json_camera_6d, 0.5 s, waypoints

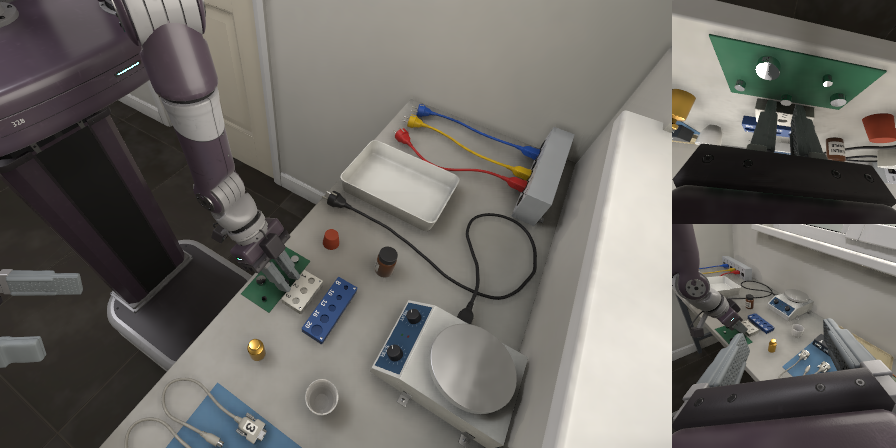R -331 104 410, 96 4 27, 21 51 -83, 94. L -96 109 695, 43 75 51, 53 -66 53, 21. Camera 652, 5 -60 -80
{"right": {"position": [-0.331, 0.104, 0.410], "rotation": [0.173, -0.860, -0.480, 0.215, 0.509, -0.834], "gripper": 0.094}, "left": {"position": [-0.096, 0.109, 0.695], "rotation": [-0.730, -0.040, 0.682, 0.529, -0.664, 0.528], "gripper": 0.021}}

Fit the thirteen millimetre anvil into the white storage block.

{"right": {"position": [-0.331, 0.103, 0.410], "rotation": [0.173, -0.860, -0.481, 0.214, 0.509, -0.834], "gripper": 0.094}, "left": {"position": [-0.096, 0.106, 0.691], "rotation": [-0.730, -0.040, 0.682, 0.529, -0.664, 0.528], "gripper": 0.000}}
